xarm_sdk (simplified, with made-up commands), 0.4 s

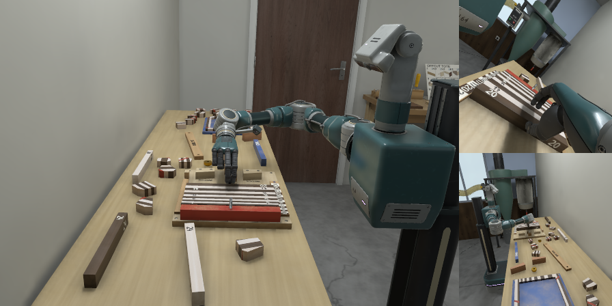R 431 -156 889, 0 45 -90, -2 90 45, 35, tips 15 22 124, 23 71 125, 6 72 125, -10 40 66, -21 39 59. Base. Camera 448 888 1316, -1 -95 -32, -100 0 3
arm.set_servo_cartesian([431.2, -156.0, 888.6, 153.5, 0.6, -179.1])
arm.set_gripper_position(308)
arm.move_thumb(15.1, 21.7, 124.3)
arm.move_index(23.5, 71.4, 125.4)
arm.move_middle(6.3, 71.5, 125.3)
arm.move_ring(-9.7, 39.8, 65.9)
arm.move_little(-21.0, 39.0, 59.5)
base.move(0.0, 0.0, 0.0)

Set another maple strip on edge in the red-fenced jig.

arm.set_servo_cartesian([480.9, -193.4, 925.9, 165.6, 0.5, -193.8])
arm.set_gripper_position(296)
arm.move_thumb(15.1, 22.7, 124.3)
arm.move_index(23.5, 71.4, 125.2)
arm.move_middle(6.3, 71.7, 125.1)
arm.move_ring(-9.7, 40.8, 65.9)
arm.move_little(-21.0, 39.0, 60.4)
base.move(0.0, -0.1, 0.0)
